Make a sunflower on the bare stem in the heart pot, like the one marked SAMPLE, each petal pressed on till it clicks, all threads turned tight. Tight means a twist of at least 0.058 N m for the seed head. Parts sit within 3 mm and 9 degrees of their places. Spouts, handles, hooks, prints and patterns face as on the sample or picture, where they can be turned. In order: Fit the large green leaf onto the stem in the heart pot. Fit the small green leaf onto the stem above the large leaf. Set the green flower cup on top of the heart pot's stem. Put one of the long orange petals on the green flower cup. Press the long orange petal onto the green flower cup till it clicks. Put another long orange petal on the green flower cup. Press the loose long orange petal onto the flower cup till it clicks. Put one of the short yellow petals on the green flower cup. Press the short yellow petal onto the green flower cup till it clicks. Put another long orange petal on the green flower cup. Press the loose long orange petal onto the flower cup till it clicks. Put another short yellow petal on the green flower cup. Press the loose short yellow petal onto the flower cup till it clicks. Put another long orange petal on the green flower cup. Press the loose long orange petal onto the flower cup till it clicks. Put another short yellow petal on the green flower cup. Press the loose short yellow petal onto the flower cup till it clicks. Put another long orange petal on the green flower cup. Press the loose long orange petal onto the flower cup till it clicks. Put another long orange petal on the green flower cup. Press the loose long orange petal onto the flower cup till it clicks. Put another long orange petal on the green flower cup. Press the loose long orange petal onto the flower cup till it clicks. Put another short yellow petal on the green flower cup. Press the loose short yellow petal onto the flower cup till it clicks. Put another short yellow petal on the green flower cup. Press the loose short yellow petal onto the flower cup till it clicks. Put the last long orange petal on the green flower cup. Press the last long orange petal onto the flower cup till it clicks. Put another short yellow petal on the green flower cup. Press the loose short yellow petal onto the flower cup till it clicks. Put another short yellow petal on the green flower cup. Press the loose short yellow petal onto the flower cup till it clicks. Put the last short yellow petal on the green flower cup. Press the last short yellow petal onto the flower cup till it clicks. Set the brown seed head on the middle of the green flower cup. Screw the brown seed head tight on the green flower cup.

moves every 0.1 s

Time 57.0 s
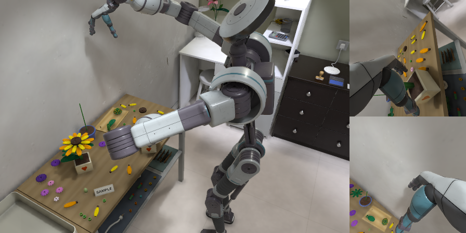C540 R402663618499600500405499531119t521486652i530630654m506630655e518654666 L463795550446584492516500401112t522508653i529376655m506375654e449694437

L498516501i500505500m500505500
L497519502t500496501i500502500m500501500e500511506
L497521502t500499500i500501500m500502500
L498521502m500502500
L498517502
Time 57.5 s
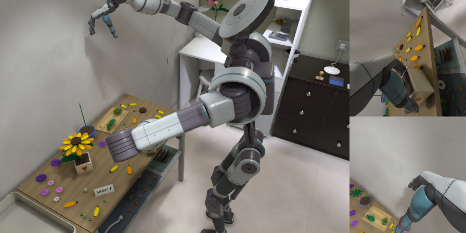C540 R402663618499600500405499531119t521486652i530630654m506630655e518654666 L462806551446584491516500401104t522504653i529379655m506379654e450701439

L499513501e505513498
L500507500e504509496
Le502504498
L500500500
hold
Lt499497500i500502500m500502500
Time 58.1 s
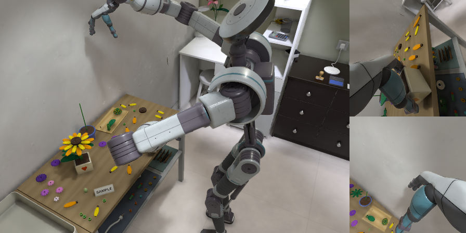C540 R402663618499600500405499531119t521486652i530630654m506630655e518654666 L461808551446584492516500401104t522504653i529379655m506379654e451705439

Lt499494500i500505500m500505500
Lt500494500m500505500
Lt500494500i500505500m500505500
Lt500494500i500505500m500505500
Lt500499500i500505500m500505500
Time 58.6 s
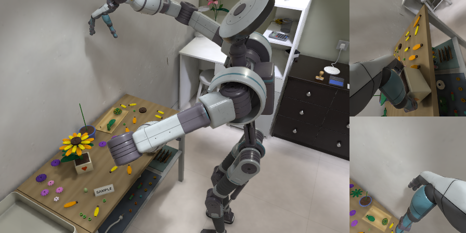C540 R402663618499600500405499531119t521486652i530630654m506630655e518654666 L461808551446584492516500401089t521496653i529388655m506387654e451705439

Li501505500m500505500
Li501500500m500505500
Lt500494500i500501500m499500500
Lt500489501i500504501m500501500
Lt500486501i500507501m500502500
hold
Lm500504500
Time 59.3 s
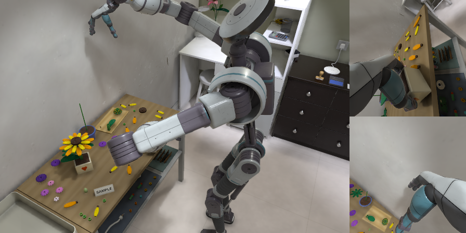C540 R402663618499600500405499531119t521486652i530630654m506630655e518654666 L462808551446584492516500401086t521495653i530390655m506389655e451705439

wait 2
L499497500i500506500
L498494499
L496491498500499500500
L495489497500497500500
L493491495500493500500
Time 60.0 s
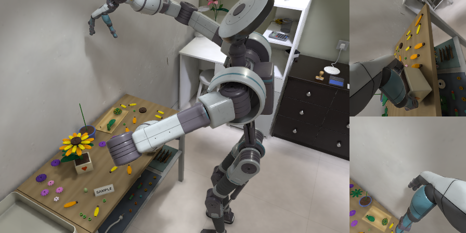C540 R402663618499600500405499531119t521486652i530630654m506630655e518654666 L460806550447584490517500402085t524495654i531389655m506389655e451703437

L491492493500489500500t496489500i499508500
L488494492500486501500e501505502
L486495491500484501500e501506504
L485498491500482500500e501507505
L484498490500482500500e501507505
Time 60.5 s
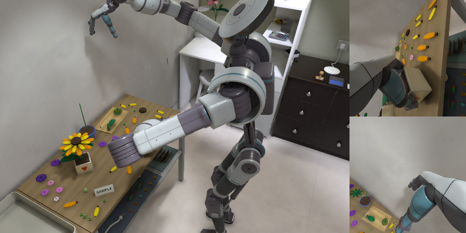C540 R402663618499600500405499531119t521486652i530630654m506630655e518654666 L453805545451584477543500410085t524495654i531389655m506389655e452706437

L484497490499483501500e501507505
L485497490499483501500t495489499e501507505
L487497492500485501500e500505505
L490498494500489501500e500504505
L496502497500493500500e500505504
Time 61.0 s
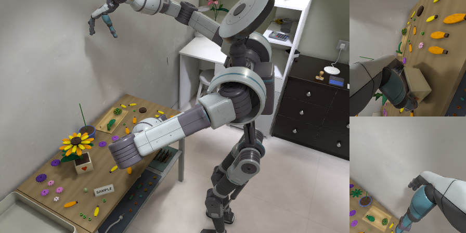C540 R402663618499600500405500531119t521486652i530630654m506630655e518654666 L445806540460584464566500425085t522495653i531389655m506389655e453709439

L498502500e500504504
L500503500e500503503
L501502500499500501500e501502502
L501500500e501501502
Le500499501
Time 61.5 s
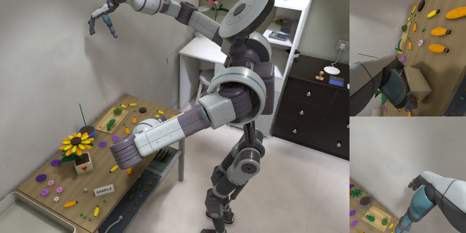C540 R402662618499600500405499531119t521486652i530630654m506630655e518653666 L444808539460584462568500427085t522495653i531389655m506389655e453711440

hold
hold
L500500500t497492500i500505500m500503499
Lt499497500i500502500m500501500
Lt500499500i500499500m500499500
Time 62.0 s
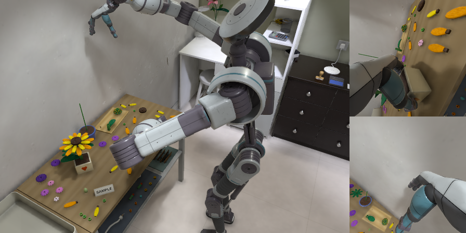C540 R402663618499600500405499531119t521486652i530630654m506630655e518654666 L444808539460584463568500427086t522496653i530390655m506389654e453711440

Lt501500500
Li500498500m500498500
Lt500501500
Lt499503500i500496500m500496500
Lt499507500i500493500m500494500
Lt499509500i500490500m500491500
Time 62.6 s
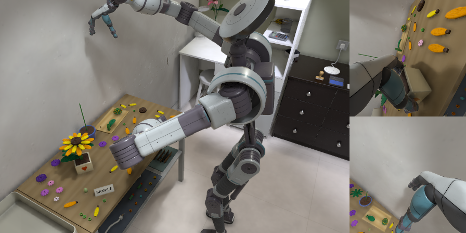C540 R402663618499600500405500531119t521486652i530630654m506630655e518654666 L445808539460584462568500427099t522502653i531382655m506383655e453711440

Lt499508500i499492500m500491500
hold
L500500500m500498500
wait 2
L500496500
L500490500
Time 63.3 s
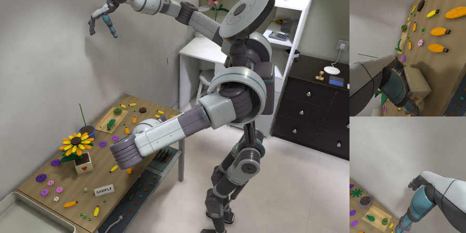C540 R402663618499600500405500531119t521486652i530630654m506630655e518654666 L445808539460584462568500427112t521508653i530376655m506376655e453711440

L500482500
L500476500e496485496
L499473500e496483496
L500471501e496483495
L500467500e496482494
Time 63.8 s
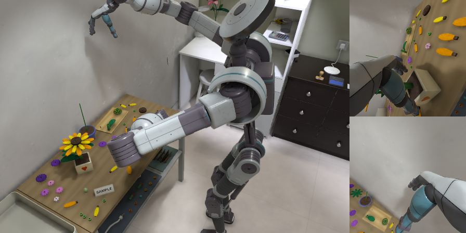C540 R402663618499600500405499531119t521486652i530630654m506630655e518654666 L445795539460584463568500427112t521508653i530376655m506376655e452704438

L499461500e496479494
L499455501e496476493
L500453501e496475494
L500454500e497475494
L499456500e497475495
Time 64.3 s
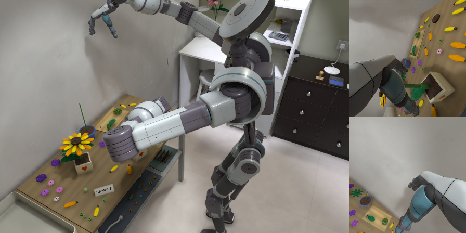C540 R402663618499600500405500531119t521486652i530630654m506630655e518654666 L445773539460584463568500427112t521508653i530376655m506376655e450692434

L499460501e498477496
L500468501e498482497
L500477500e499488498
L500486500e499492499
Le499496500
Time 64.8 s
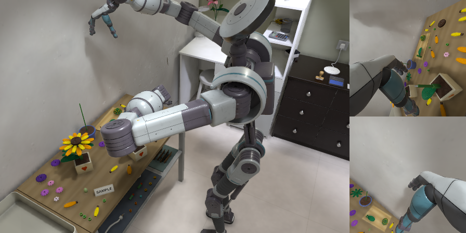C540 R402663618499600500405500531119t521486652i530630654m506630655e518654666 L445757539460584463568500427112t521508653i530376655m506376655e449684433

hold
L500500500
hold
hold
hold
hold
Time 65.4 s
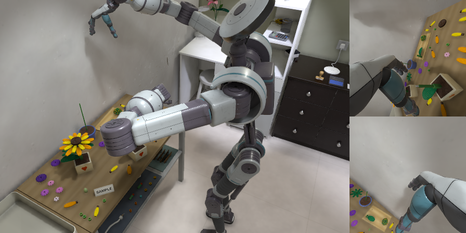C540 R402663618499600500405499531119t521486652i530630654m506630655e518654666 L445757539460584462568500427112t521508653i530376655m506376655e449683433

Li499499499m500508499
Lt500502500i496497499m500534492
Lt501504499i494495498m501561466
Lt501505499i494496499m502557448
Li496498499m501532454
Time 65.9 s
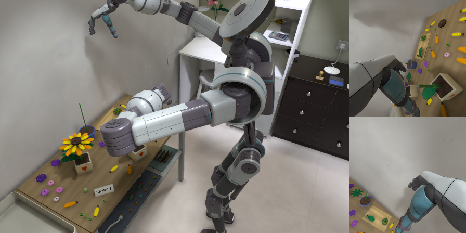C540 R402663618499600500405499531119t521486652i530630654m506630655e518654666 L444757539460584462568500427086t522513652i524371653m507441612e449683433

Lm501510472
Lm501502489
Lm500501494
hold
hold
hold
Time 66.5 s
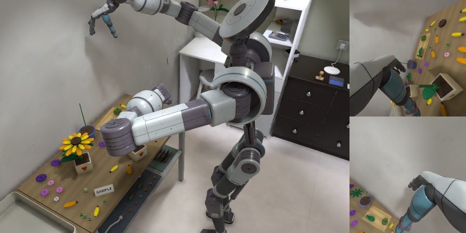C540 R402663618499600500405499531119t521486652i530630654m506630655e518654666 L444757539460584462568500427085t522514652i522371653m508446593e449683433

L499496501501501499500t499497501i499509502
L497492502501504499500t499494502i499513502
L491490508502507498500t500491501i500514501
L484493515502510497500t500489501i500512500
L476501523503513496500t500489500i500511500e501493495
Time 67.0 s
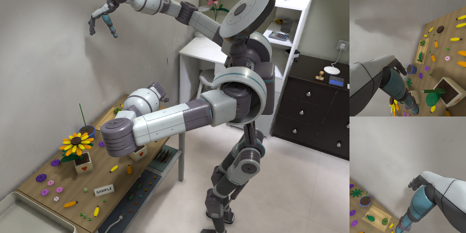C540 R402663617499600500405499531119t521486652i530630654m506630655e518654666 L440754544459586469559499419065t521503655i521389654m508446593e450680430

L471509528503516496500i500511500e500495497
L468515529503518495500t500496498i500511500e500499499
L468517530504518495500t500494500i500511500e500501502
L469520529504518494500t500491500i500510500e498502506
L470522528503519494500t500490500i501511500e496500511
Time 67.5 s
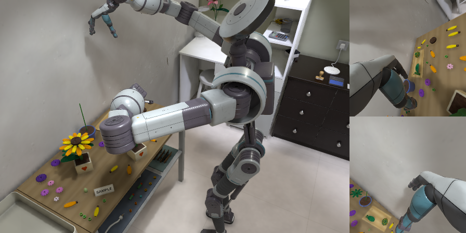C540 R402663618499600500405499531119t521486652i530630654m506630655e518653666 L423762561460591486531499405045t521491653i522405655m508446593e449679432

L470524528503519494500t500489500i501511500e493499517
L469524529503518494500t500489500i501511500e492495524
L471525528502518494500t500489500i500505500
L472522526501517495500t500489500i500504500
L475522523501515495500t500489500
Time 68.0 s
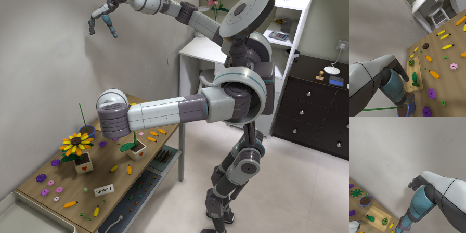C540 R402663618499600500405499531119t521486652i530630654m506630655e518653666 L409775575468595499499499400023t521475653i523417655m508446593e445675447

L477519521501513496500t500489500e493508530
L478518520500512496500t500495499i501508499m500500499e497529522
L479522519500513496500t500500499i500501500m501500500e500547521
L476521520500514496500t500499500i500499500
L479523519499514496500t501493499i501504499m500500499
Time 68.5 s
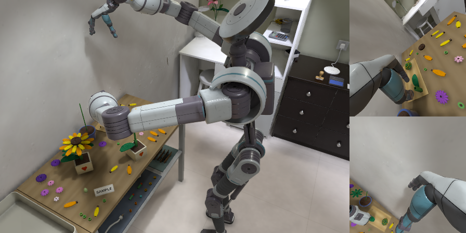C540 R402663617499600500405499531119t521486652i530630654m506630655e518653666 L397786587476597506475499403015t521468653i523419655m509446593e443690461

L483524519499513496500t501483496i502516495m500500496e506544535
L487519515500511497500t500500501i500498500m500500501
L492514508500507499500t499504502i499492502m500500502
L496507503500503500500
L499503500
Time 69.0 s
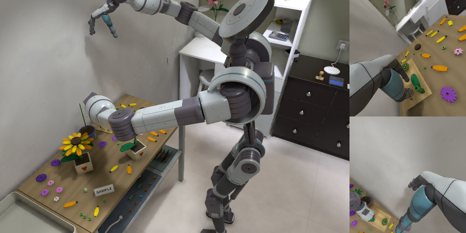C540 R402663618499600500405499531119t521486652i530630654m506630655e518654666 L392794592482598508462501408012t521465654i523419655m509446593e446705475

Lt500501500
hold
hold
hold
hold
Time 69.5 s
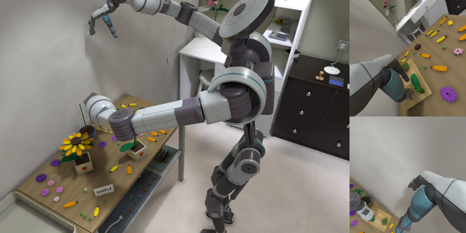C540 R402663618499600500405500531119t521486652i530630654m506630655e518654666 L392794592481598508462500408013t521465653i523418655m509446593e446705475

hold
L500504500500501500500
L501509499
L501515499499502500500
L500518498
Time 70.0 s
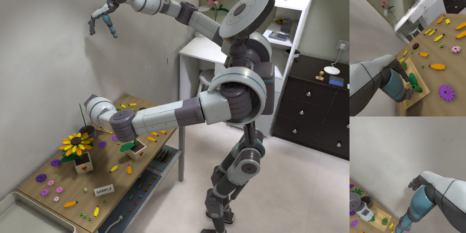C540 R402663618499600500405499531119t521486652i530630654m506630655e518654666 L393798592481598508460500408013t521465653i523418655m509446593e447708476

L500519499
L500518499
L500514500e502506504
L501511500e502503503
L500505500
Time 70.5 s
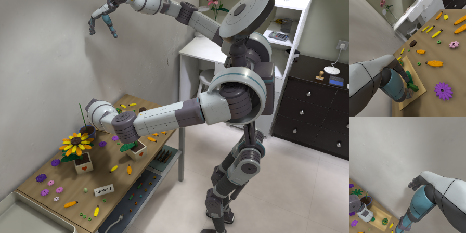C540 R402662617499600500405499531119t521486652i530630654m506630655e518654666 L393805592481598508460500408012t521465653i523419655m509446593e448712478

L500505499
hold
L499505499
Lt500497500i500500501
L500502498t500494500i500503501
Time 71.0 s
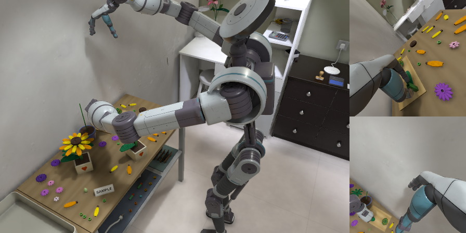C540 R402663618499600500405500531119t521486652i530630654m506630655e518654666 L393805592482598509460501408011t521464653i523420655m509446593e448712478

L501500497i500504500
L500500498t500495500i501506500
Lt500495500i501506500
Lt500495500i501505500
Lt500499499i500502499
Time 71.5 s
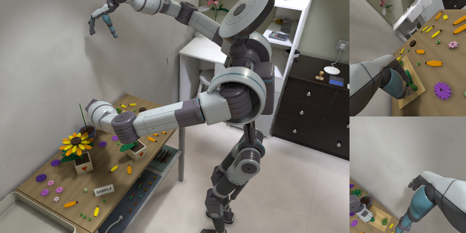C540 R402663618499600500405499531119t521486652i530630654m506630655e518654666 L393805591481598508460500408002t521458654i524426656m509446593e448712477

L501500500t500498499i500503499m500500498
Lm500500497
Lt501497499m500500496
hold
hold
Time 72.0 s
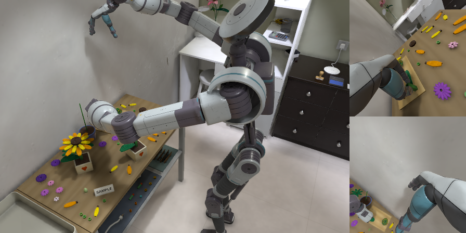C540 R402663618499600500405499531119t521486652i530630654m506630655e518654666 L393805591481598508460500408002t521458653i524426655m509446589e448712477

L500499500
L500497500
L500493500
L500491500
L500490500
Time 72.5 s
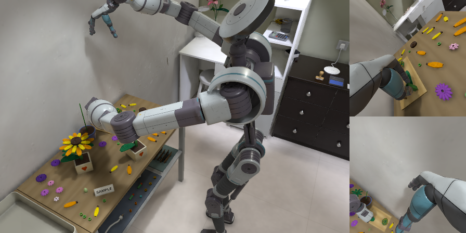C540 R402663618499600500405499531119t521486652i530630654m506630655e518654666 L393801591481598508460500408001t521458653i524426655m509446589e447710477

L500487500
L500484500
L499484500e496488495
L500488499e497490496
L500493500e499495498
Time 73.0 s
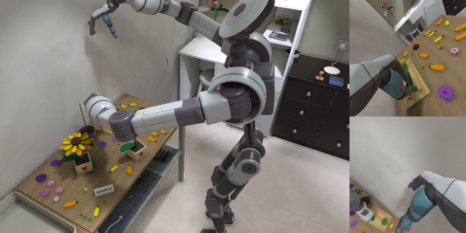C540 R402663618499600500405500531119t521486652i530630654m506630655e518654666 L393794591481598508460500408001t522458653i524426655m509446589e446706474

Le500498500
L500500500
hold
L500499500m500500499
L500495500i500503499m500500498
